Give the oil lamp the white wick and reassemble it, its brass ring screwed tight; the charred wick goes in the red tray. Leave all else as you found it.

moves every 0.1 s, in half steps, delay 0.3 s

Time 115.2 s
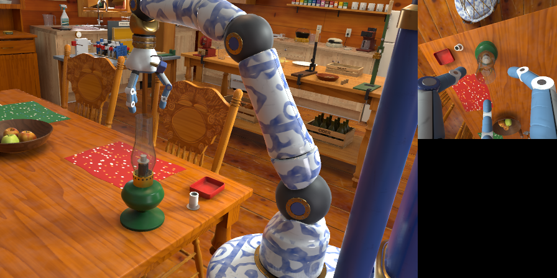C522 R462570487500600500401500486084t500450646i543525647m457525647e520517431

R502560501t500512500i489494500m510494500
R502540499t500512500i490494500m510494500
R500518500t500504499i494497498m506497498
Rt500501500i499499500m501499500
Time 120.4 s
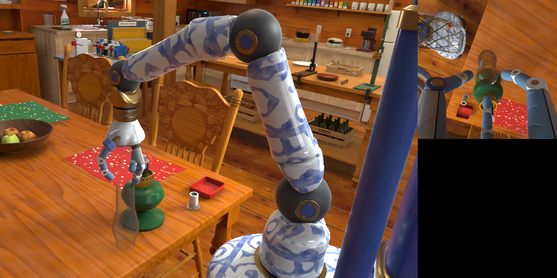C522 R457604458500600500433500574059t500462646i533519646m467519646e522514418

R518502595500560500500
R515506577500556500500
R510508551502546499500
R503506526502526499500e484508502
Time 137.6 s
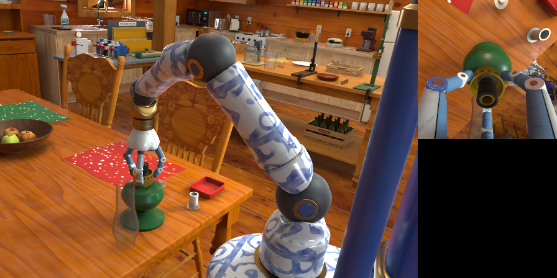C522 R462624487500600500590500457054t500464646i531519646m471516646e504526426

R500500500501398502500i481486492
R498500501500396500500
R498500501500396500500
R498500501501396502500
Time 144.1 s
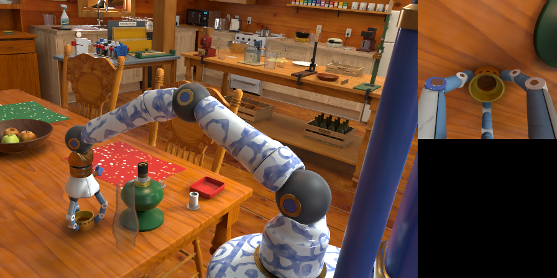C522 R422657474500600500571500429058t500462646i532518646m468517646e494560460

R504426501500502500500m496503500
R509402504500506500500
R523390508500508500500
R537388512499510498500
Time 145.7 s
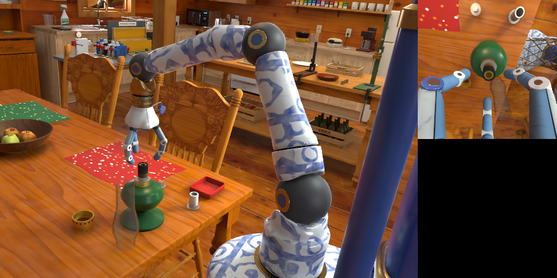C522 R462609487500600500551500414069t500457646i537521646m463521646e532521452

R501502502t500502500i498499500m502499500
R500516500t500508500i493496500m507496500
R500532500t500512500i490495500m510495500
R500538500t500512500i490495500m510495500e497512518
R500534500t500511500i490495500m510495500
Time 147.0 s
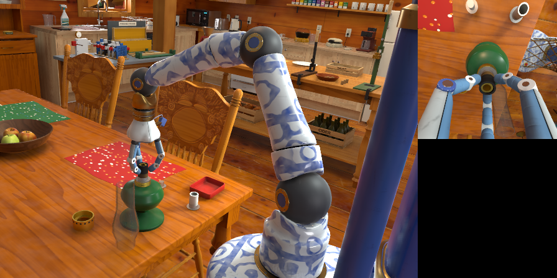C522 R462618487500600500552500414028t500478646i520511646m481511646e531524456

R500458500t500509496i489493494m512493494
R500448500t500510495i488493494m512493494
R501446502t500509496
R506446507500504500500
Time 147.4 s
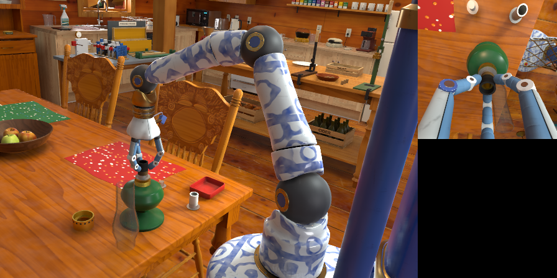C522 R462612487500600500552500414024t500480646i518510646m483509646e532523454

R516456514500510500500
R535482536500516500500
R556508557499522498500
R570530570499524498500
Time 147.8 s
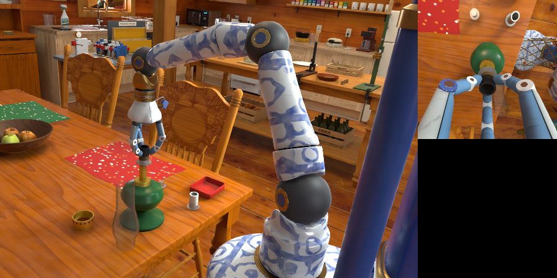C522 R464602488500600500548500413023t500480646i517510645m483510646e534520451

R573546573500526500500
R573554573500528500500
R570556572500528500500
R570560570500530500500
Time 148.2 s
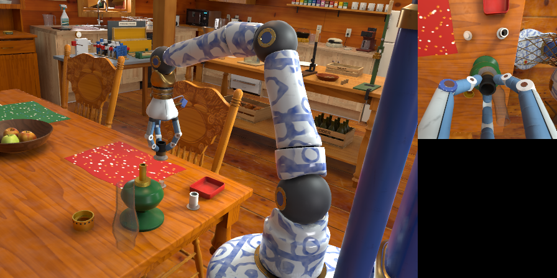C522 R478608502500600500532500405023t500480646i517510645m483510646e539521455

R570562570502530499500
R569564568502528499500
R567566566500528500500
R564568563500526500500
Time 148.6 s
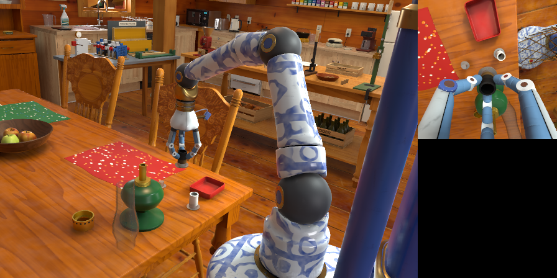C522 R494621517500600499510499401023t500480646i517510645m483510646e543525462

R558564558502524499500
R544552546502522499500
R530538531502520499500
R515520515i490492494
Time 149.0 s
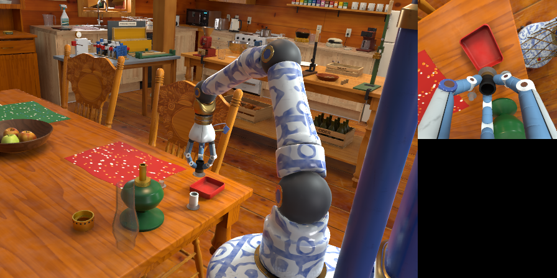C522 R508636531500600499491499400023t500480646i517510645m483510646e547533472

R505504505
hold
hold
R499520498
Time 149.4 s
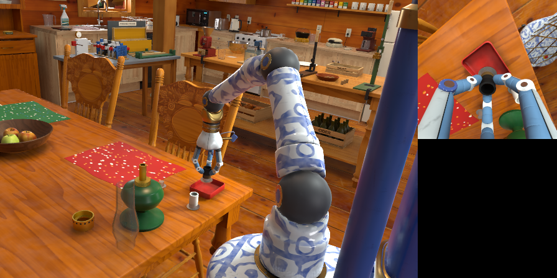C522 R512641535500600500482500402023t500480646i518510645m483509646e547536475

R499540498501500502500
R498542501
R501532502
R500524500
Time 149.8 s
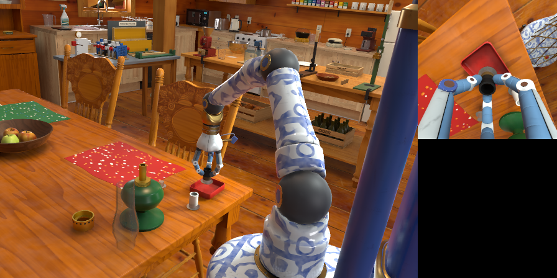C522 R512646535500600500482500402023t500480646i518510645m483509645e547538476

R500516500
R499508498
hold
hold
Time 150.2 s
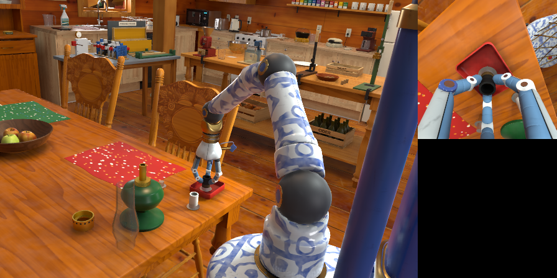C522 R512651535500600500482500402023t500480646i518510645m483509645e546541479

hold
R500498500t500504499i495497498m505497498
Rt500499500i499500500m501500500
R500498500i501500500m499500500
Rt500499500i501501500m499501500
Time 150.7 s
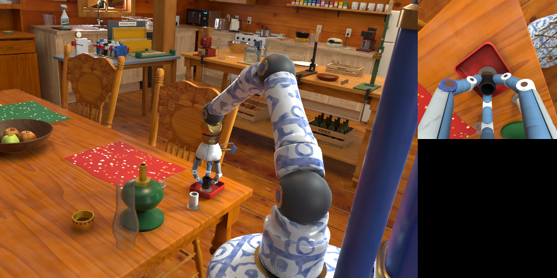C522 R512652535500600500482500402024t500480646i518510645m483509646e546541479

R500498500t500498500i502501500m498501500
R500494500t500497500i502501500m498501500
R500478500t500491500i508504500m492505500
R499460498t500486500i513507500m487508500
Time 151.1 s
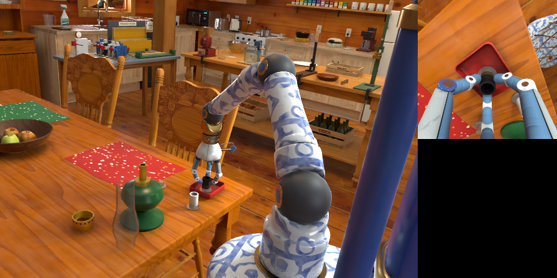C522 R512651535500600500482500402028t500478646i520511646m481511646e546541478

R497446490500498500500t500485500i513508500m486508500
R494442479500494500500i509506500
R480458450500490500500i505503500m494503500
R467482420499486498500
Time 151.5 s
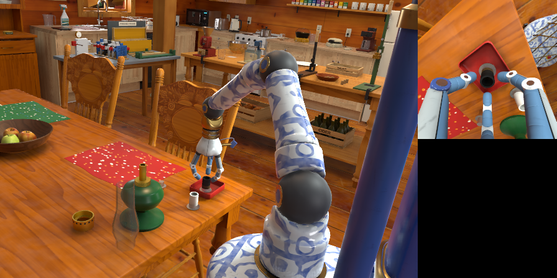C522 R512644534500600500483500402054t500464646i531517646m470517646e547537475

R461502405499484498500i501501501
R461516405498484501500
R471522425498488501500
R479520448498490501500
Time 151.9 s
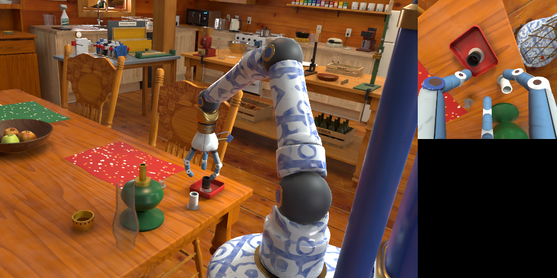C522 R505639519500600501492501400065t500459646i535520646m465520646e546528466

R489510474498494501500
hold
R500500500
hold
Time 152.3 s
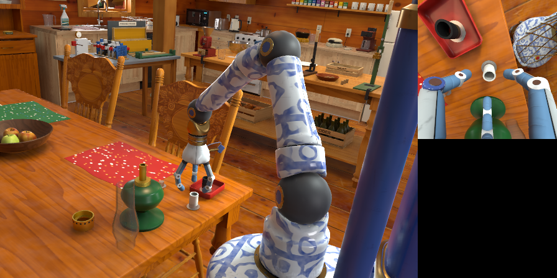C522 R500642507500600500500500400066t500459646i536521647m465520646e543526463

R502504499t500502501i497498500m502499501
R504520501t500508501i492496500m507496501
R507536502t500512500i489494500m510494500
R505540503t500513500i489494500m511494500
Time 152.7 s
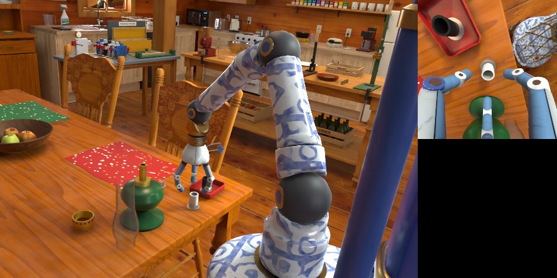C522 R500643507500600500500500400065t500460646i535520647m465520646e543526464

R504538501t500513500i489494500m511494500
R502526499t500503499i498499499m503499499
R500512500t500505498i493496498m507496498
Rt500503500i498498500m502499500
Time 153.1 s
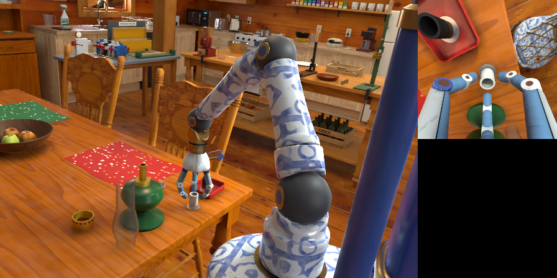C522 R501651507500600499500499400037t500475647i523513647m476514647e542530468

Ri497498501m503498501
Rt500500501i500500501
Rt500504499i494497498m506497498
R499496498500498500500t500507497i490494495m510494495
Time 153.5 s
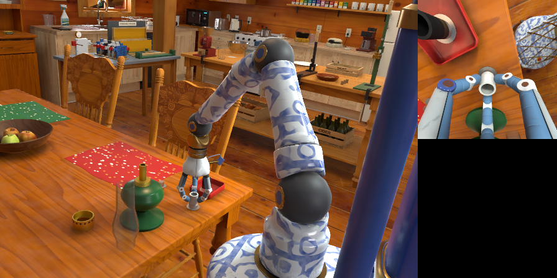C522 R501653508500600500500500400028t500479647i519511647m481511647e541530468

R498472499t500508497i490494495m510494495
R493440496500496500500t500507497m509495496
R478412488502490499500m509495496
R460398478500486500500t500508496i490494495m510495495
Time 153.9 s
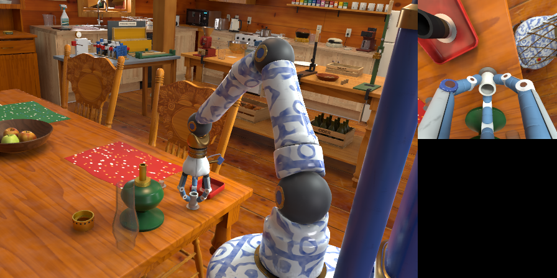C522 R501650507500600500501500400024t500480646i517510646m482510646e542529467

R446394470499484498500t500509496i489493495m512494495
R439398467499484498500i488493494m512493494
R431400463498482501500t500509496
R426406461498482501500
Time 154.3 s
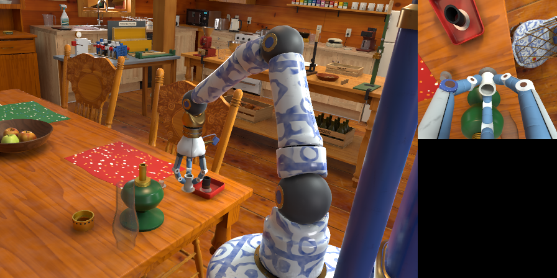C522 R493629503500600501510501400023t500481646i517510646m483510646e543521457

R422412458500482500500
R417420457500482500500
R424444459498484501500
R434472467498486501500
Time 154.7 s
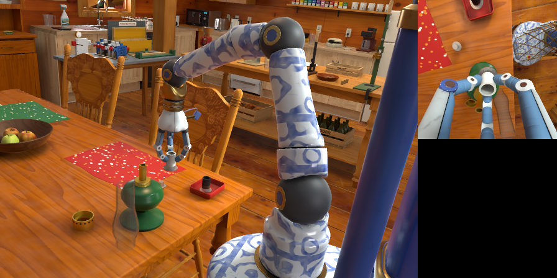C522 R477608495500600501523501403023t500481646i517510646m483510646e540518449

R457504479500488500500
R478526490500490500500
R495522495
R499508498
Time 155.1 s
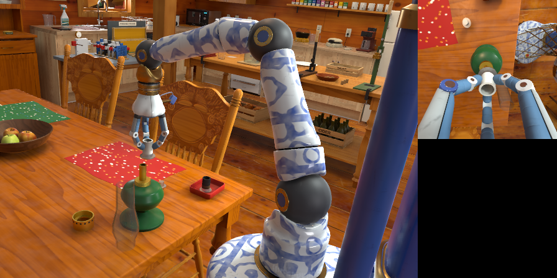C522 R463601488500600500534500406023t500481646i517510646m483510646e533520450

hold
hold
R498508501
R498516501
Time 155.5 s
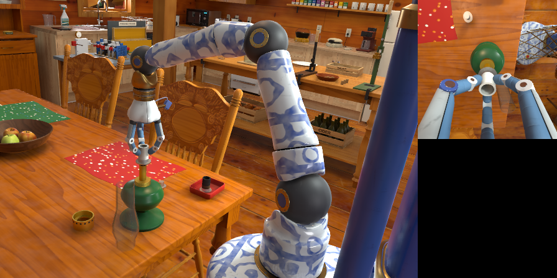C522 R462604487500600500536500407023t500481646i517510646m483510646e532520451

R498520501
R500524500
R500538500
R500550500
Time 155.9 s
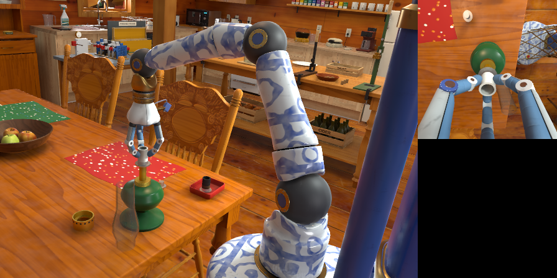C522 R462607487500600500536500407023t500481646i517510646m483510646e532521452

R500548500
R500534500
R500518500
R500506500
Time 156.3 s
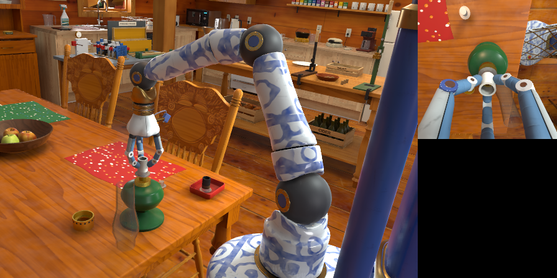C522 R462616487500600500536500407023t500481646i517510646m483510646e530523454

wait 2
Rt500504498i494496497m506497497
R500500500t500499500i499500500m501500500
Ri501500500m499500500
Rt500499500i501501500m499501500
R500500500t500498500i502501500m498501500
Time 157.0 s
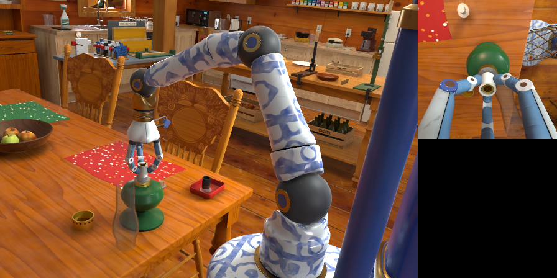C522 R462619487500600500536500407026t500479646i519511646m481511646e530524455

R500494500t500497500i502501500m498501500
R500478500t500491500i507504500m493504500
R499460498t500486500i512507500m488507500
R488452495500496500500t500483500i515509500m484509500
R473450491500490500500t500482500i517510500m483510500
R447460482498484501500t500482500i517510500m483510500
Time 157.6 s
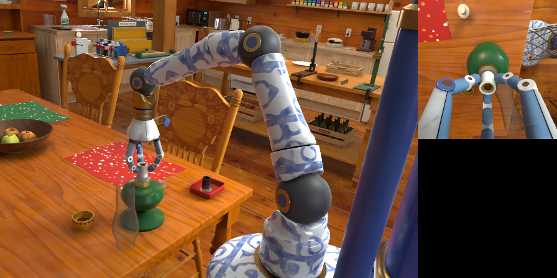C522 R462615487500600500536500407037t500473646i523513646m477513646e531523453

R423474472500480500500
R410508469500476500500
R408540468500474500500
R418568473501474502500
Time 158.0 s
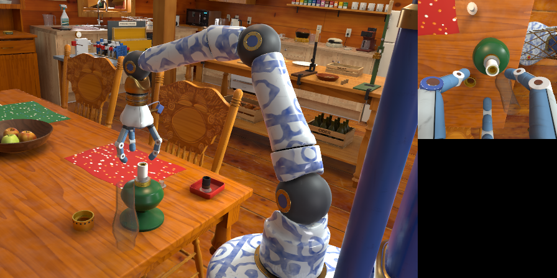C522 R454606484500600500544500410083t500450646i543525647m457525646e525525454

R429584476501472502500
R440594480501472502500
R448600484501474502500
R456604485501474502500
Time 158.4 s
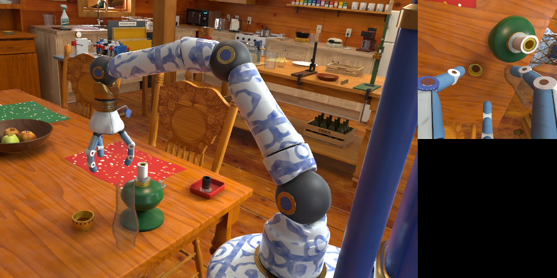C522 R435616478501600500561500421091t500447646i547527646m453527646e509538457

R465600487501476502500
R479578493501480502500
R491554498501482502500
R498528499
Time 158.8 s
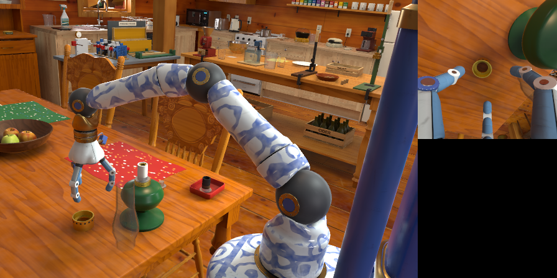C522 R424638474501600500575499434092t500446646i547527646m453527646e498551459

R500508500501496502500
hold
hold
R500518500t500503500i497498500m503498500e500514508
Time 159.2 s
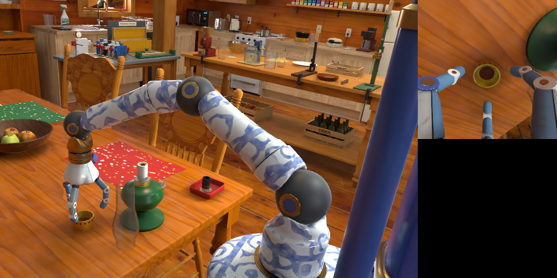C522 R422648474501600500582499443092t500446646i547527646m453527646e496556460

R500538500t500509500i493496500m508496500
R498544501t500513500i489494500m511494500
R500536500t500512500i490494500m511494500
R500524500t500511500i490494500m510494500
